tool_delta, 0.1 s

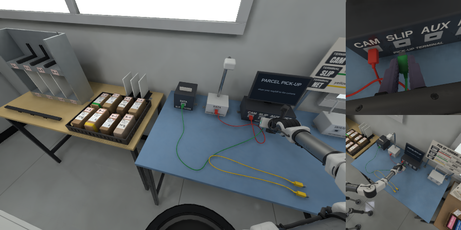R 506 567 532, 20 64 74, 97 0 -26, 17. Base. Camera 626, 0 69 72, 100 0 0

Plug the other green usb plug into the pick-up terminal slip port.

R506501514499500501492 B500500500
